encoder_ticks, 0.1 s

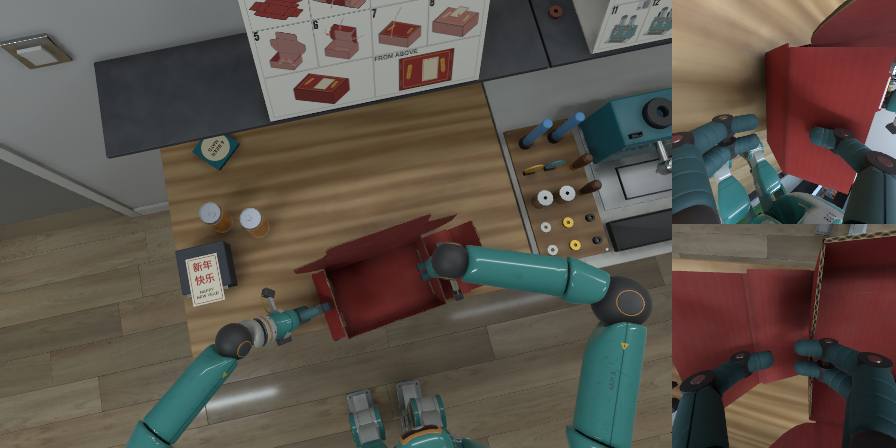R joints 107 54 -85 100 88 -88 -29, 503 -154 73, 4 -18 -98, -15 97 -19, 20, tips 0 -19 130, 12 18 130, -12 18 131. L joints 77 88 -68 117 -58 39 -54, 455 166 92, 12 -70 -71, 8 -70 71, 49, tips 0 34 131, 12 -33 132, -12 -33 132. Torso joints 424. Base. Camera 449 119 1193, 18 -3 -98, -20 -98 0
3265,2665,1084,3191,3052,1048,1714,20,0,-19,130,12,18,130,-12,18,131,2925,3045,1277,3376,1392,2494,1429,49,0,34,131,12,-33,132,-12,-33,132,424,0,0,2048

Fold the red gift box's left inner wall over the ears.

3262,2657,1076,3184,3046,1047,1716,24,0,-19,130,12,23,133,-12,22,134,2910,3000,1283,3376,1378,2431,1427,50,0,34,131,12,-32,132,-12,-32,132,424,0,0,2048
